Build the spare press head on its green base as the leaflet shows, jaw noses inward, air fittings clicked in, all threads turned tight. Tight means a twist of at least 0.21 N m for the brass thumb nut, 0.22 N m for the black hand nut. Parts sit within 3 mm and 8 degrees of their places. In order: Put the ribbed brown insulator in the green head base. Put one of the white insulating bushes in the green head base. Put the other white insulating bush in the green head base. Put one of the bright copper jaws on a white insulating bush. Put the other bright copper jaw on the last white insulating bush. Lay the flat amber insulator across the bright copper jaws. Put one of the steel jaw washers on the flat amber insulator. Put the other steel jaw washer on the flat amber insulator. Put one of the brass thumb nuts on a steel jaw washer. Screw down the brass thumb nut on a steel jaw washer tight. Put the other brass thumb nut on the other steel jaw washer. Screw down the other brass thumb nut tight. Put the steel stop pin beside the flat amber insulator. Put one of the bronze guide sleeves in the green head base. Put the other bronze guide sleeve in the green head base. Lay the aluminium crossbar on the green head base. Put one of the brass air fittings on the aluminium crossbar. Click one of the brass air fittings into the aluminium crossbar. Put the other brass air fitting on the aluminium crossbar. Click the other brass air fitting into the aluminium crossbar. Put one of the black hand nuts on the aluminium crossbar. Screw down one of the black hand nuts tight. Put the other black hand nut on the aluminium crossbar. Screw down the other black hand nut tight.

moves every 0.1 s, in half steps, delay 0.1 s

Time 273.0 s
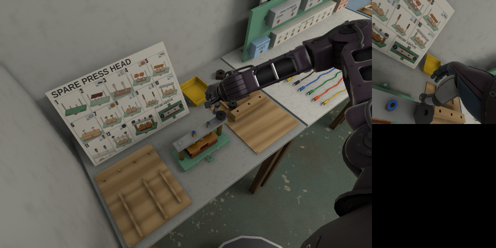C554 R514653376499600500466500594040t521515604i520568605m505568605r492534555l482533550e585580354

R529502480t490496500
R520502470t490491501
R508502465t493487501
R497502463t497484501
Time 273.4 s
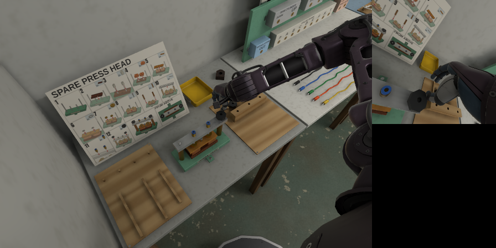C554 R519653375499600500466499594031t510524603i520568605m505568605r492534555l482533550e588577353

R486502467t502484501
R474502475t506487501
R466500488t510493501
R469500500t511498501
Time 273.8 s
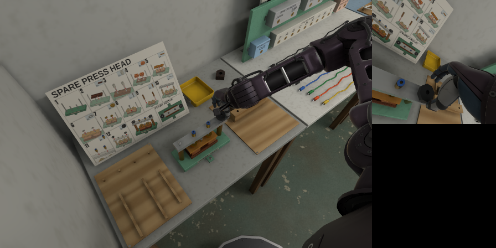C554 R518653369500600500465500594049t503506603i520568605m505568605r492534555l482533550e587579353

R471500513t511503501
R481500523t508507501
R490500528t504509501
R503500528t501512500
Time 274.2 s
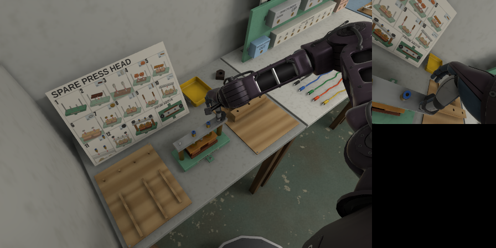C554 R513653371500600500465500594055t516500604i520568605m505568605r492534555l482533550e583582354

R515500526t497512500
R526500519t496511500
R533500507t494506500
R533500491t492501500
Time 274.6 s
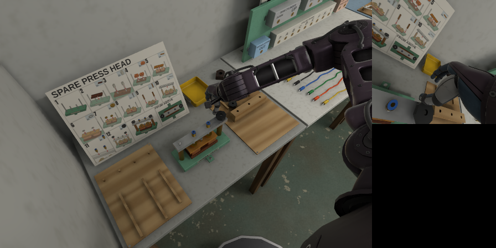C554 R514653376499600500466500594041t522514604i520568605m505568605r492534555l482533550e585580354

R529502480t490497500
R520502473t490492500
R509502464t492488501
R498502459t496485501
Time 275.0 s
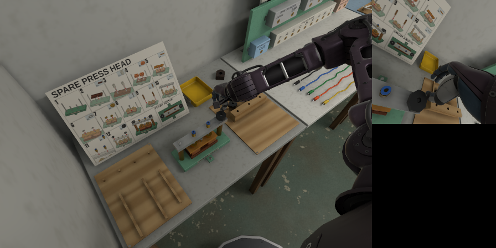C554 R519653375499600500466499594032t511523603i520568605m505568605r492534555l482533550e588577353

R488502459t501484501
R487502463t506486501
R493502471t509492501
R501504483t507499501
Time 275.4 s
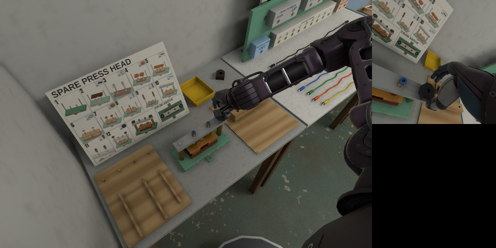C554 R518653368499600500465500594048t506507604i520568605m505568605r492534555l482533550e587579353

R502502491t503505500
Rt501506500
hold
hold
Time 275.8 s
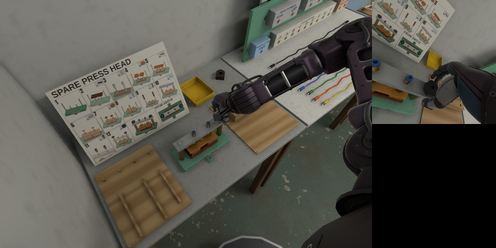C554 R519653366499600500465500594047t512509604i520568605m505568605r492534555l482533550e587579353

R495498506t500501500
R489496514
R480498515
R474498515
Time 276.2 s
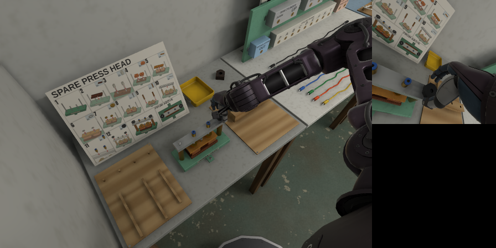C554 R517653367500600500465500594048t512508604i520568605m505568605r492534555l482533550e587579353

R473498517t502506500
R477498522t502509500
R484500528t501512500
R494500532t499514500
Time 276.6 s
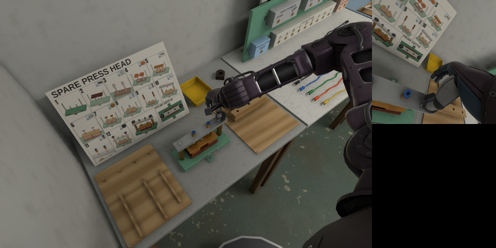C554 R513653371500600500465500594053t515503604i520568605m505568605r492534555l482533550e584582354

R509498530t496515500
R522498526501500498500t494513500
R531500516t491509499
R531500500t493502499
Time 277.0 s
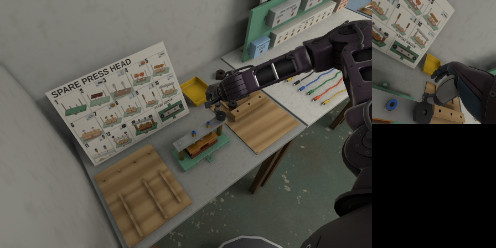C554 R514653376500600500466500594037t515519604i520568605m505568605r492534555l482533550e584581354

R526498488t498495500
R521498478t501492501
R510500472t502490501
R501502467t503489501
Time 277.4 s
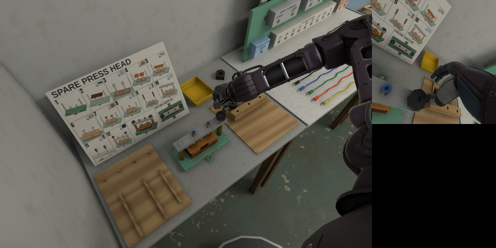C554 R520653375500600500466500594036t509520603i520568605m505568605r492534555l482533550e588577353

R491502461t505486501
R485502456t508483501
R486502457t512481502
R491504461499494502500t515478502
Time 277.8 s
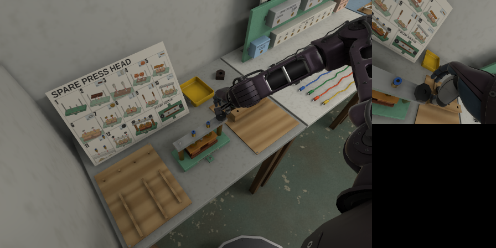C554 R520653370501600501466499594033t502522602i520568605m505568605r492534555l482533550e588578353

R492502472499464502500t519480501
R498502493500430500500t504499500
R503502503498412499500t496508500
R504500501498408499500t494510500
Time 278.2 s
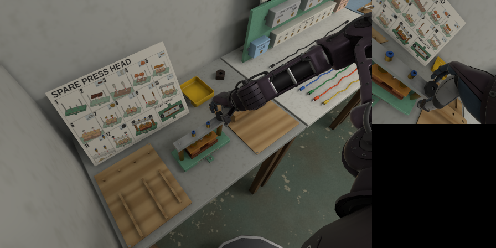C554 R518654365500600500437500578053t518502604i520568605m505568605r492534555l482533550e590575352

R501498498500422500500
R498496499500438503500
R498498499499446502500
R500498500500450500500
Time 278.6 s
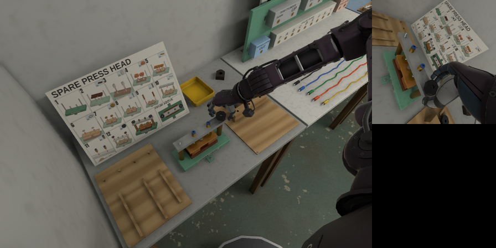C554 R519654365500600500407501537045t513510604i520568605m505568605r492534555l482533550e594570351

R500498500500454500500
R498498499502456501500
R498500499502456501500
R498500496500452500500
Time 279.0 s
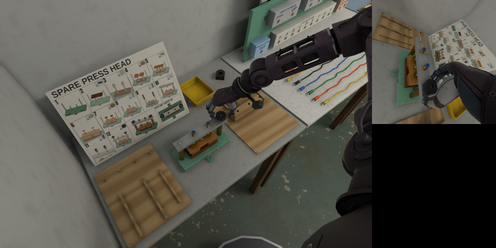C554 R519653366500600500400500505045t513511604i520568605m505568605r492534555l482533550e593569351

R498500496498438499500
R498500496499426502500
R497498497499444502500
R497498497499474502500
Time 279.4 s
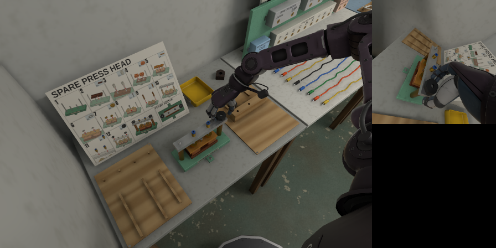C554 R519654366500600500407500462045t513511604i520568605m505568605r492534555l482533550e591574352

hold
hold
R500498497
R500498497501496498500
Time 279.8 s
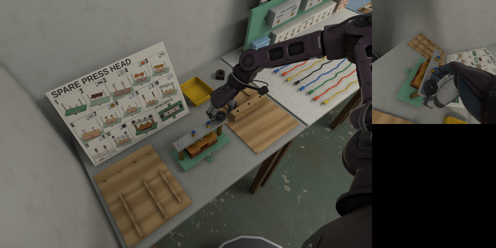C554 R519653366500600499410499457045t513511604i520568605m505568605r492534555l482533550e589576353

R498500499501486498500
R498500499502484501500
R498500499500490500500
hold
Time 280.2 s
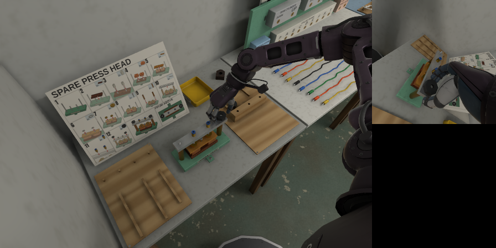C554 R519653366500600500413500450045t513511604i520568605m505568605r492534555l482533550e589577353

hold
hold
Rt500505500i500495500m500495500
hold
Ri500495500m500495500
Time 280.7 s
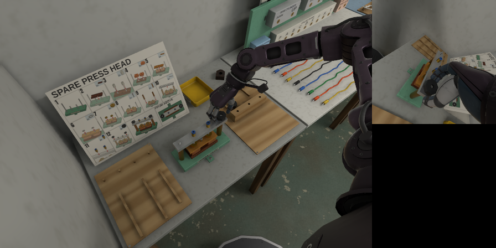C554 R519653366500600500414500450040t513513604i520566605m505565605r492534555l482533550e588577353

Rt500504500i500495500m500495500
Ri500495500m500495500
Rt500504500i499500500m500501500
Rt500504500
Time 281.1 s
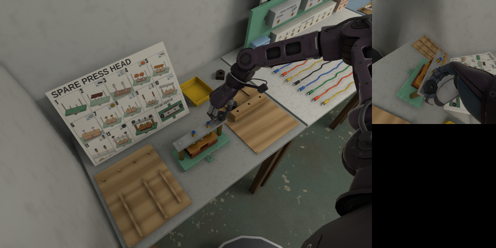C554 R519653366500600500414500450032t513517604i521561605m505561606r492534555l482533550e588577353

Rt500499500i500499500m500499500
Rt501512498i499491499m500491498r500500499l500500499
Rt502525492i499484496m500484495r500500497l501500498
R500500497502502501500t503531488i498482495m500483493
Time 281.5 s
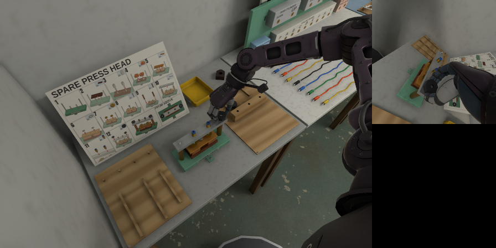C554 R519653366500600500414500450029t513520604i520561606m505561605r492534555l482533550e588577353

R501498498502514501500t503532486i498482494m500483493l501500498
R500498497500528500500t503533486r500500498l500500498
R500498497500534500500i498482494r500500498
R500498497500536500500t505532486r500500498l500500498
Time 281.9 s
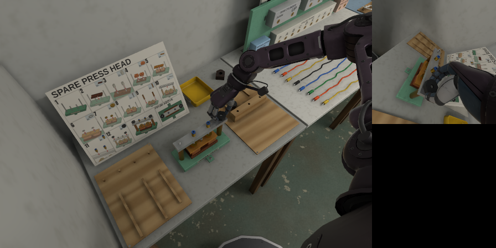C554 R519654366500600500408500461026t511521604i521560605m506560605r492534552l482533547e590576353

R498498499500538500500
R498498499500538500500t509532486i496483495m498482493r500500498l501501498
R497498500500538500500
R497498500501538498500t513531486r500501498l500501498
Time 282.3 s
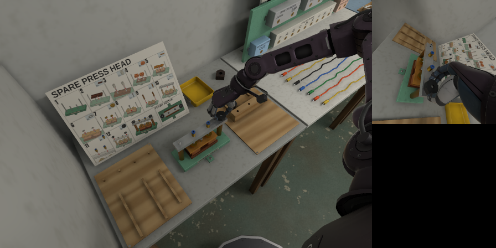C554 R519654365500600500401500486025t506522603i522559605m505560605r492534550l482534545e592572352

R499498502501538498500
R497498500502536501500t515532486
R497498500502528501500
R497498500500520500500t515532485i496483494m500484493r500501499l500501499
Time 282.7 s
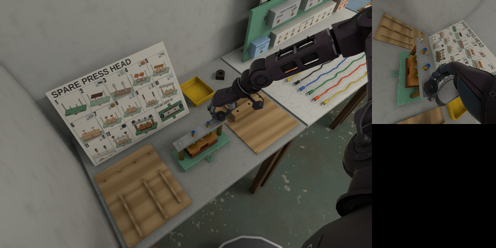C554 R519654366500600500401500510024t507522603i521559605m504559605r492535548l482534543e593569351

R497498500500516500500
R498498499500516500500
R498498499500516500500t516533485m500485494
R498498499500514500500
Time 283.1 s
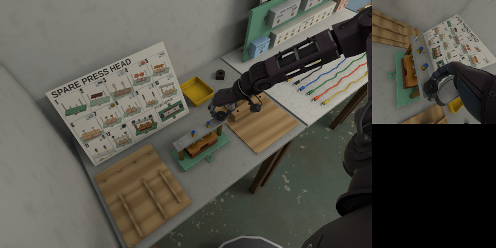C554 R519654366500600500402500520024t507522603i521559605m505559605r492536547l482535543e593569351

R500500497500496500500
Rt518533484
hold
hold
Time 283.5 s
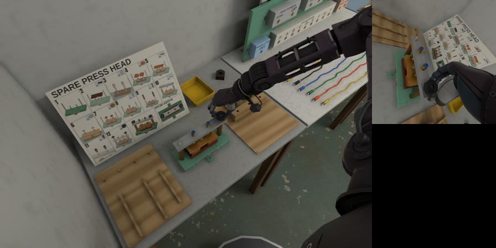C554 R519654366500600500402500518025t508521604i520559605m505559605r492536547l482535543e593569351

hold
Rt513523492i498488497m499489496
Rt503506499i499497499m500497499
Rt500499500i500502500m500501500
Rt501497500i500504500m500503500
Rt502492500i500507500m500506500r500500501l500500501
Rt505490500i500508500m500509500r500500503l500499503
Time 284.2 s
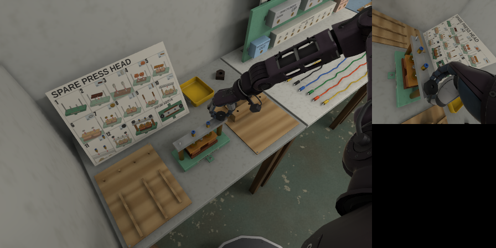C554 R519654365500600500402500519031t507518604i521562605m505561605r492536547l482535543e593569351

Rt504493500i499503500m500505500r500499503l500499502
Rt503498500m500501500r500498505l500498504
Rt502501501r500499504l500499502
Rr500499504
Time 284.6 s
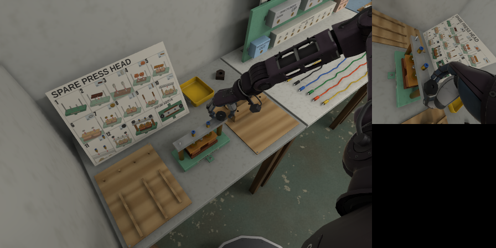C554 R519654365500600500402500519044t511511604i520567605m505567605r492534552l482533546e593569351

Rr500500503l501500503
hold
hold
R500474500500504500500t500499500i500501500m500501500
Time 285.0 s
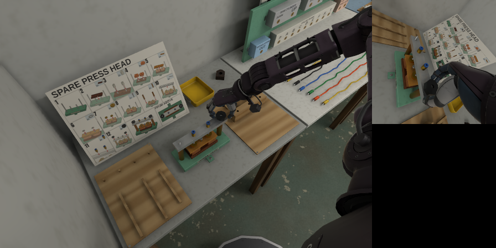C554 R519654366500600500402500519042t512512605i520567605m505567605r492534555l482533549e593569351

R503454505500508500500
R512464526500526500500
R521496546500546500500
R527526561500558500500
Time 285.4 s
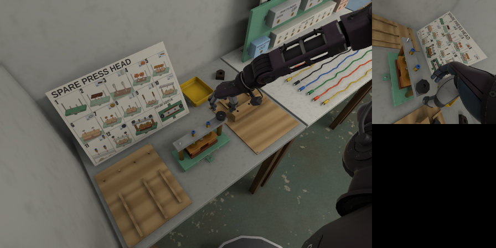C554 R521648369500600500405500532044t512511605i520568605m505568605r492534555l482533550e595564350

R527544564500560500500
R528552567500562500500
R529552565501562498500
R529554565501562498500
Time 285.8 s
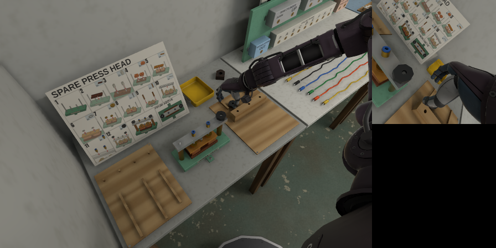C554 R527656383500600499427500568044t512511605i520568605m505568605r492534555l482533550e594569351

R529554565503562500500
R529556565502562501500
R527556561500558500500
R520554545501542498500
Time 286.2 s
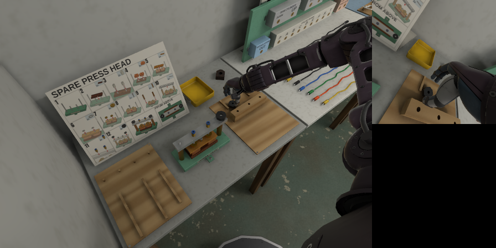C554 R533668396499600499462500593044t512511605i520568605m505568605r492534555l482533550e589578352

R512546526501526498500
R505526509501512498500
hold
R500500497
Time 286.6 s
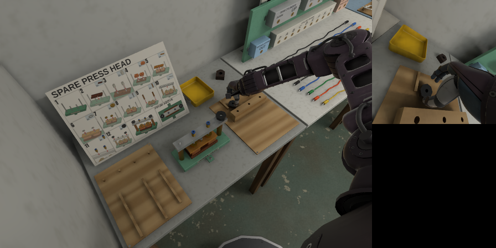C554 R535675402500600499478501598044t512511605i520568605m505568605r492534555l482533550e585586353

hold
hold
R498514499
R500526497
R500532497
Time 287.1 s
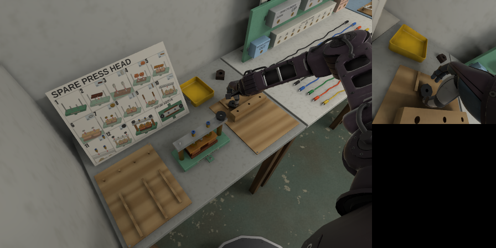C554 R535676402500600500478500598044t512511605i520568605m505568605r492534555l482533550e584587353

R500526497
R500516497
hold
hold
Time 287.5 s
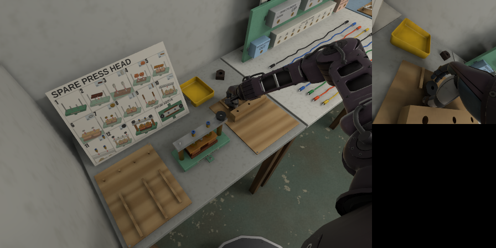C554 R535682402500600500478500598044t512511605i520568605m505568605r492534555l482533550e582591352

Rt500505500i500495500m500495500
hold
Rt500505500m500495500
Rt500504500i500496500m500495500
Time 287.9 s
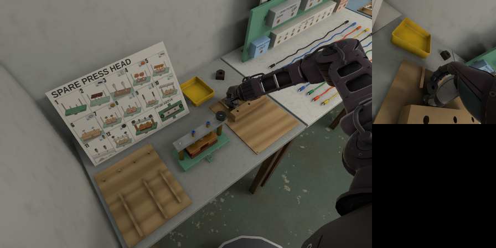C554 R535682401500600500478500598036t512515605i520563605m505563605r492534555l482533550e582591352

Rt500504500i500496500m500495500
Rt500504500i500496500m500495500
Rt500499500i500496500m500501500
Rt500505499i500499500m500498499
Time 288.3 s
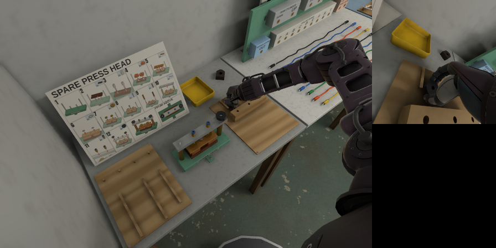C554 R535682402500600500478500598030t512517605i520560605m505560606r492534555l482533550e582591352

Rt501512497i500497499m500495498r500500498l500500499
Rt502519495i499494498m500492497l500500498
Rt502519495i499492498m500491497r500500497
Rm500490497l500500498
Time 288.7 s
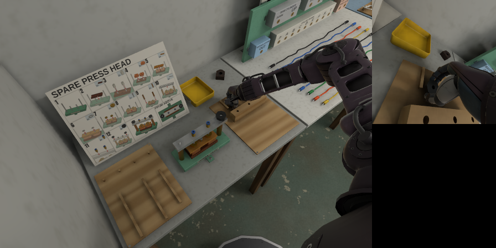C554 R536682402500600500478500598028t513519604i520559605m505560605r492534554l482533548e582591352

Rt501517496r500500498l500500498
Rr500500498
Rr500500498l501501498
hold
R498486499t500517495r500500498l500500498
R498466499
